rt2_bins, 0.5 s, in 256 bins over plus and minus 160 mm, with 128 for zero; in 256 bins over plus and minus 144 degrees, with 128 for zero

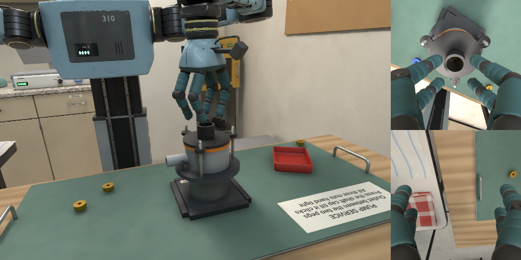R 471 -235 243, 0 0 -100, 0 100 0, 112, tips 19 -66 131, 19 66 131, -19 66 131, -19 -66 131. L 500 240 195, 0 0 -100, 59 -81 0, 34, tips 19 25 131, 19 -25 131, -19 -25 131, -19 25 131. Base. Camera 966 146 322, -93 15 -33, 17 98 -4

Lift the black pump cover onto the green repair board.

0 128 128 128 128 128 128 0 128 128 128 128 128 128 128 128 128 128 128 128 128 129 127 128 128 128 177 128 128 128 128 128 128 128 128 128 128 128 128 128 128 128
